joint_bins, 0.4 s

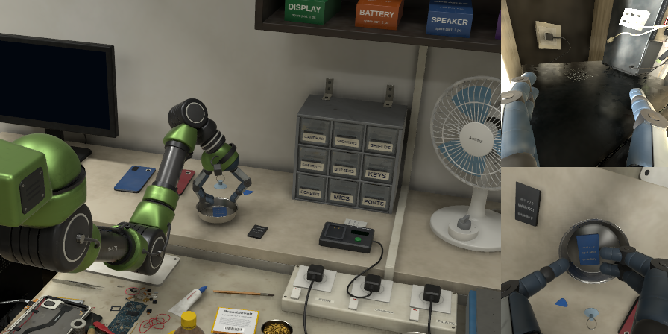R joints 3 51 82 136 110 42, 684 -337 848, -5 -8 -100, -33 94 -5, 38, tips 0 -28 130, 12 27 131, -12 27 131. L joints 0 -12 139 0 -109 0, 486 221 691, 84 0 -54, -54 0 -84, 126, tips 0 75 145, 12 -74 147, -12 -74 147. Torso joints 332. Camera -824 -802 1674, 88 23 -42, 27 -96 3

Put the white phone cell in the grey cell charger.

157 140 111 147 109 140 131 128 124 133 128 132 133 128 132 133 128 128 128 128 128 128 255 128 128 128 128 128 128 128 128 128 128
